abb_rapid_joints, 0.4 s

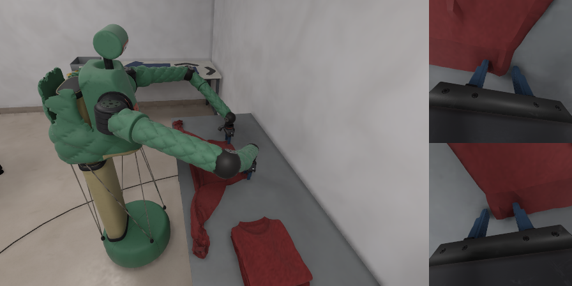R joints 83 37 -113 91 83 -62 53, 806 -190 814, 0 1 -100, -6 100 1, 49. L joints 82 40 -112 94 81 -64 61, 782 212 814, 0 0 -100, -6 100 0, 48. Torso joints 778. Base. Camera 317 -1151 1814, 21 79 -58, 98 -21 5
T_ROB_R: MoveAbsJ [83.2,37.0,-112.9,90.6,83.3,-62.3,52.9], vmax, fine, tool0;
T_ROB_R: g_MoveTo 48.9;
T_ROB_L: MoveAbsJ [82.1,40.4,-111.6,94.2,80.7,-63.5,60.9], vmax, fine, tool0;
T_ROB_L: g_MoveTo 47.6;
Set_torso [778.1];
Set_base [0.0,0.0,0.0];

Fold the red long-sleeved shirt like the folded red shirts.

T_ROB_R: MoveAbsJ [83.1,36.2,-113.0,90.3,83.2,-62.7,53.5], vmax, fine, tool0;
T_ROB_R: g_MoveTo 26.9;
T_ROB_L: MoveAbsJ [82.2,39.6,-111.9,94.0,80.4,-63.7,61.8], vmax, fine, tool0;
T_ROB_L: g_MoveTo 27.5;
Set_base [0.1,0.0,0.0];
